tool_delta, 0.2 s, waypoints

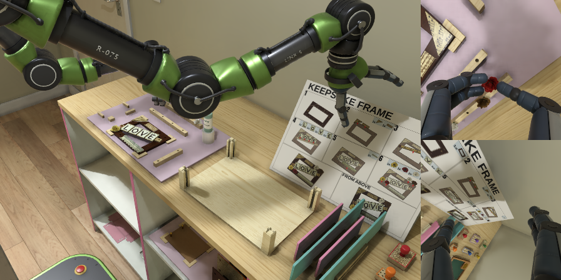R 384 442 758, 69 71 16, 69 -71 16, 126, tips 0 -75 146, 12 74 147, -12 74 147. L -180 720 1216, 0 100 0, 15 0 99, 16, tips 0 17 128, 12 -13 131, -12 -18 130. Base. Camera 769, 0 60 80, 100 -1 0

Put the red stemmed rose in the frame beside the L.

R500500499i500500500m500500500 L531437496500500499485t500492496i500508495m500509496 B500500500
